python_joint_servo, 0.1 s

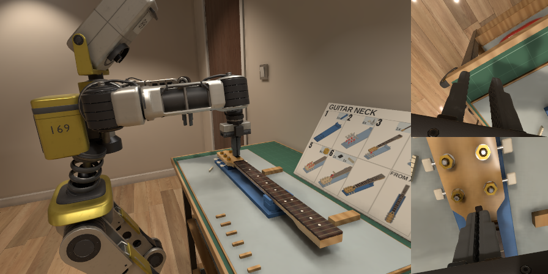R joints 92 14 -101 76 -86 81 -20, 495 -34 96, 0 0 -100, 99 -14 0, 3. L joints 98 66 -95 100 -87 92 -110, 438 346 164, 0 1 -100, 60 -80 0, 25. Torso joints 392. Base. Camera 39 -797 402, 38 89 -26, 91 -41 -8
right.servo_j([1.601, 0.242, -1.757, 1.331, -1.498, 1.406, -0.346])
right.gripper.move(0.003)
left.servo_j([1.706, 1.161, -1.654, 1.748, -1.517, 1.601, -1.913])
left.gripper.move(0.025)
torso.move(0.392)
base.move(0.000, 0.000, 0.000)

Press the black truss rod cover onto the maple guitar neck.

right.servo_j([1.580, 0.243, -1.769, 1.330, -1.515, 1.386, -0.345])
right.gripper.move(0.000)
